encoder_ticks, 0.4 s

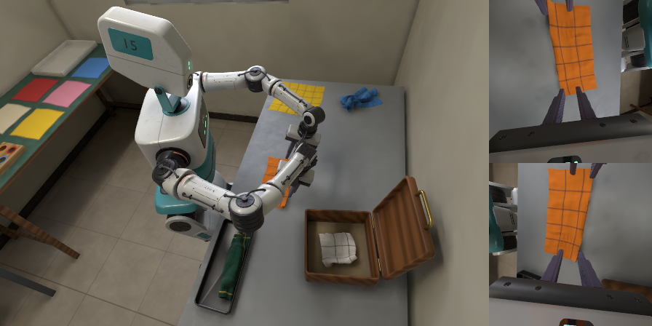R joints 101 39 -109 95 114 -84 -22, 415 -175 67, -29 9 -95, 91 -29 -30, 37. L joints 91 -3 -99 52 108 -99 -53, 469 -1 66, -31 10 -95, -90 28 33, 28. Torso joints 311. Base. Camera 380 -800 1052, -9 63 -77, 99 -3 -15
3196,2492,809,3126,3348,1094,1799,37,3089,2013,923,2634,3280,919,1448,28,311,0,0,2048

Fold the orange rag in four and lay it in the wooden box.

3245,2495,797,3171,3337,1120,1925,44,3135,2100,931,2765,3269,956,1480,28,311,0,0,2048
